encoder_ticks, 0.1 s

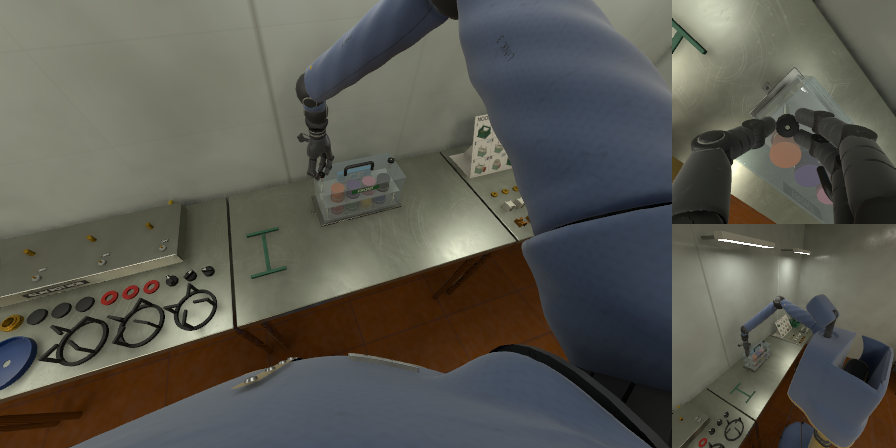R joints 108 1 -141 79 -42 26 -156, 877 30 216, 0 0 -100, 84 -54 0, 22, tips 0 -21 176, 15 23 178, -15 24 178. Torso joints 938. Base. Head -2 54. Camera 132 -5 894, 58 -2 -81, -4 -100 0
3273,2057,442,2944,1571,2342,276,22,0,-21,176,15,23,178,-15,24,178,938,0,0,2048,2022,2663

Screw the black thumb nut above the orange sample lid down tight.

3243,2084,506,2930,1497,2312,484,4,0,-8,170,15,11,174,-15,10,173,938,0,0,2048,2021,2663
